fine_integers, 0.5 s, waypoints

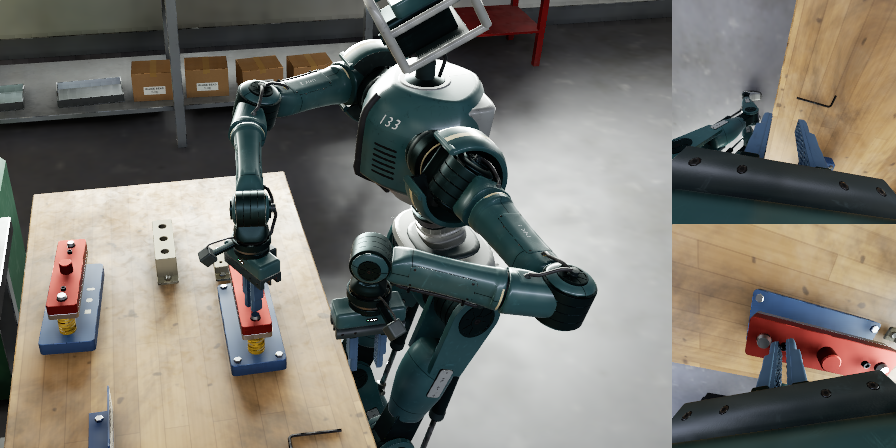R 421 171 119, 0 -1 -100, 38 -93 1, 8. L 296 429 168, 0 -1 -100, 99 -11 0, 32. Base. Camera 703 1416 1154, -28 -78 -56, -95 32 2
42099,17105,11903,30698,5991,7,785,29620,42856,16785,23342,20990,-134,3164,0,0,0

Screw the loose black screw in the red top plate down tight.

42102,17089,11809,29351,-10955,163,0,29639,42867,16782,23342,20990,-135,3164,-1,-1,0
